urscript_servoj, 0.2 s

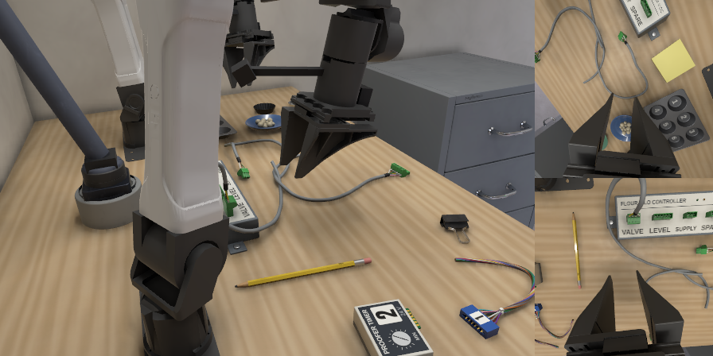R joints 28 11 100 79 82 19, 250 -154 863, -22 4 -97, -14 99 7, 38. L joints 18 -7 108 74 75 66, 265 145 910, 1 -27 -96, -73 65 -19, 32. Camera 59 -631 1103, 27 85 -45, 94 -33 -5
servoj([0.4962, 0.1897, 1.7472, 1.3817, 1.4301, 0.3325]) # right
rq_move(126) # right
servoj([0.3227, -0.1208, 1.8852, 1.2832, 1.3147, 1.1586]) # left
rq_move(147) # left

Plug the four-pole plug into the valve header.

servoj([0.4718, 0.1225, 1.7117, 1.3407, 1.5198, 0.2501]) # right
